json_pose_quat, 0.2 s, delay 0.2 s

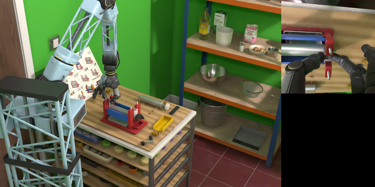R 514 -117 141, 2 7 -100, 31 95 7, 14, tips 0 -20 175, 30 94 176, 0 18 177, -30 95 177. Base. Camera -1330 -820 1347, 83 23 -51, 27 -96 0
{"arm": {"position": [0.514, -0.117, 0.141], "rotation": [0.002, 0.158, 0.987, 0.035], "gripper": 0.014, "thumb": [0.000, -0.020, 0.175], "index": [0.030, 0.094, 0.176], "middle": [0.000, 0.018, 0.177], "ring": [-0.030, 0.095, 0.177]}, "base": [0.000, 0.000, 0.000]}

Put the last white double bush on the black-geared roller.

{"arm": {"gripper": 0.012, "index": [0.030, 0.095, 0.176], "middle": [0.000, 0.018, 0.178], "ring": [-0.030, 0.094, 0.177]}}
